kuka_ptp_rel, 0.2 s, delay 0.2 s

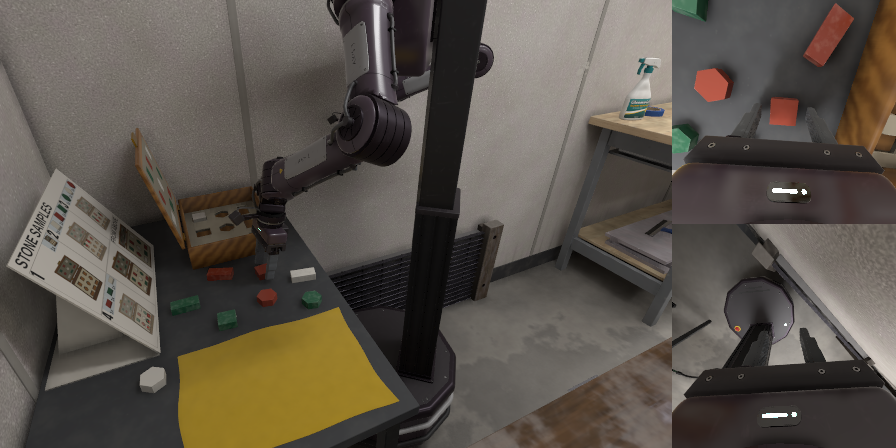R joints -54 12 -9 129 1 -74 14, 173 -197 917, 0 0 -100, 0 -100 0, 44. L joints -25 44 -22 102 -22 -56 108, 282 311 823, 16 16 -97, 72 -69 0, 64. Torso joints 931. Base. Camera -116 992 1393, 25 -83 -50, -96 -29 -1

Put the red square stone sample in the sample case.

L: GRIP(32.1)
